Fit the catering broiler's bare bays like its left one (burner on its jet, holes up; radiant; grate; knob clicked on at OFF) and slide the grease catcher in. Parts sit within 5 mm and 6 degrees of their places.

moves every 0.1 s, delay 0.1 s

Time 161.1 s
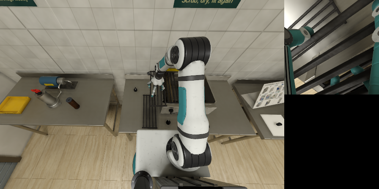C557 R538692398498600506600502497086t500442646i594467642m522543645r478542645l405466642e547554325

R562486509
R562493510498500499500
R562499509
R562504509499499499500
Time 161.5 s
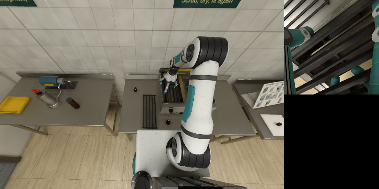C557 R565690403497600503600503498086t500442646i594467643m522543645r478542645l405467642e559557328

R561507509499499499500
R561508509499499499500t500529493i497503502
R559509508498499499500
R555511507
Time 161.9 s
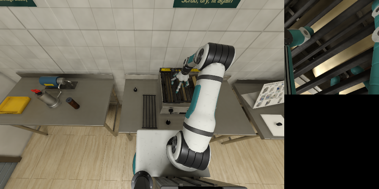C557 R592696408497600501600503500087t500442646i594467642m522543645r479542645l405467642e573568333

R536515505
R517516502
R503508500
hold
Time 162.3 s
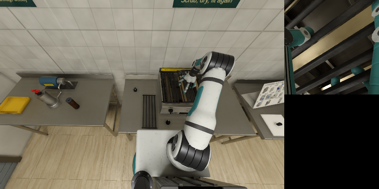C557 R605705410496600500600504500087t500443646i594467643m522543645r479543645l405467642e578578336

R498492500
hold
R499494499
hold
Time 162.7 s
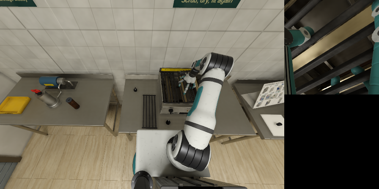C557 R605705411497600501600503500087t500443646i594467643m522543645r479543645l405467642e578577336

R498493498
R497493498
R498493499499500498500
hold
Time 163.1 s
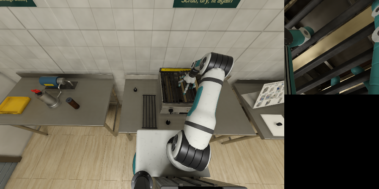C557 R605705410497600500600503500087t500443646i594467643m522543645r479543645l405467642e578577336

hold
hold
R497499505500500507500
R495504512501500513500
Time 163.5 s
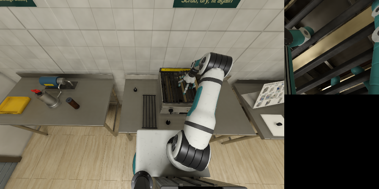C557 R605705411497600500600503500087t500443646i594467643m522543645r479543645l405467642e579579337

R496508512501500513500
R497509508501500509500
R497510503500500504500
R499508500
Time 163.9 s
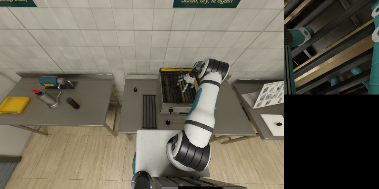C557 R602712415479598500598521500087t500443646i594467643m522543645r479543645l405467642e582590339

R502502498
R505497499
R506495499
R505496498500500497500
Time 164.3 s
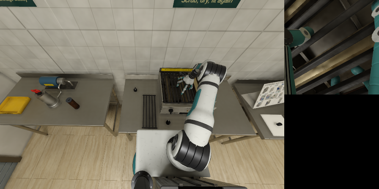C557 R603716416479598500598521500087t500443646i594467643m522543645r479543645l405467642e584593340

R503498498500500494500
R501505499500500494500t500522496i498503501m496488498r505488498l502503501
R500504499500500496500t500508499i499501500m499496500r501495500l501501501
R498501498t500499500i501500500m500500501r500500501l500500501
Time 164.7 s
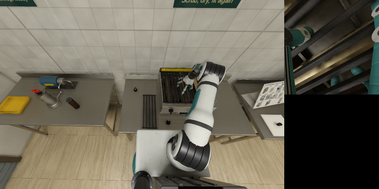C557 R604717416485599501599515500087t500442646i593467643m522543645r479543645l405467642e583593341

Ri500500501m501500500
Ri500501500r500499500l500501500
Rt500499500m501500499r499499499l505503503
Rt500498500i500501500m502501500r498501499l507504504
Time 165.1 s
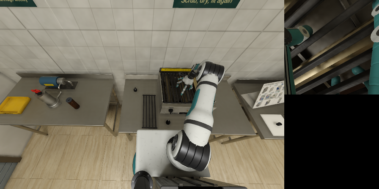C557 R604717416485599500599515500092t500440646i595466642m523546645r478546646l403464641e582593341

Rt500494500i505500497m507505501r492505500l495502497
R500501499t500494500i507501496m511508501r485508501l487501492
Rt500496500i509501495m512508501r485508501l481499487
Rt500499500i514497490m508504501r490503501l482500487
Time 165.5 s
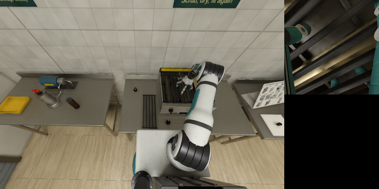C557 R604718417486599500599514499108t500434646i600467639m532551646r468551646l403466642e582593341

Rt500501500i510497492m507501500r496500500l482498484
Rt500499500i507497494m506501500r497500500l486498486
R501498498500500496500t500496500m507504499r496503500l489498488
R501496498500500489500i502499498m506506499r495505500l496498496
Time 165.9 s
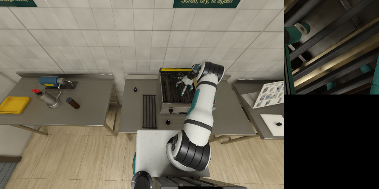C557 R604718416487599500599513500115t500434647i611464630m540552647r461552647l387466630e581592341

R501493499500500486500m504507499r496506500l500498500
R501493500500500487500l502498501
R501492500500500491500i502500498r499505499
R500488499t500496500m501507499r500505499
